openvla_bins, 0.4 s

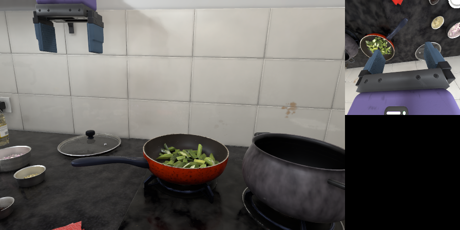R -206 -140 384, -3 97 23, -99 -6 12, 94. Camera 339, 3 -97 -23

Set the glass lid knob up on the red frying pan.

111 146 184 128 128 128 255
